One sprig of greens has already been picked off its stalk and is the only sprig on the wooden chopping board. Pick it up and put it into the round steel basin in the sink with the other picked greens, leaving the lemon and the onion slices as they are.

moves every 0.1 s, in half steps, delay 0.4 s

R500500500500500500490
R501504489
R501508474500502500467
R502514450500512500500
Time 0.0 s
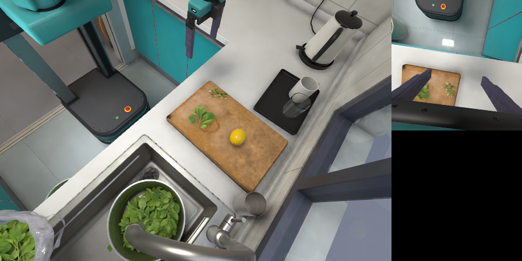C565 R519622392500600500564500577128e496558399

R501520425500526500461
R501524410500540500500
R501526401500552500470
R502528399500560500500
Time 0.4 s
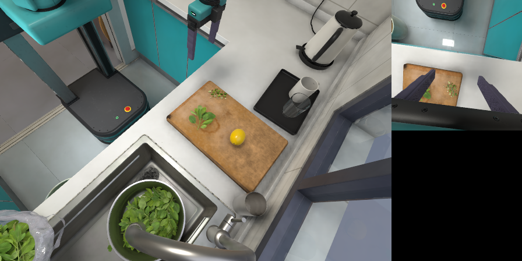C565 R519624386500600500567500574095e496559394

R502532399498562499471
R502534399498562499500
R501538401498562499500
R500542402500562500500
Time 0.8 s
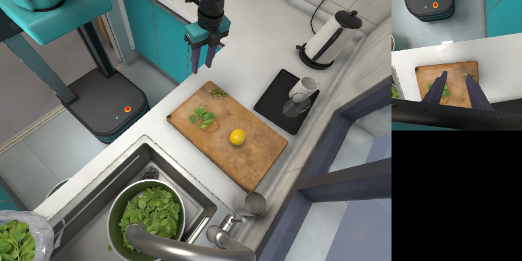C565 R519629368500600501586500550044e497562380

R502544403500562500500
R501546410497554501500
R501548419497540501500
R502544436498526499500
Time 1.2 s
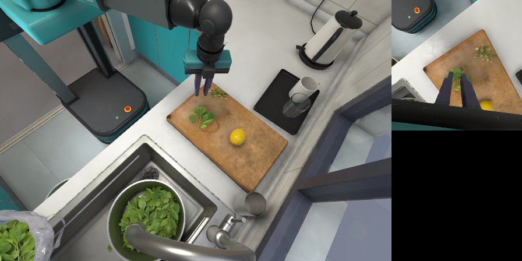C565 R520637346500600501600500505019e498569361

R501532456498512499500
R500518478
R499506493500500500500
hold
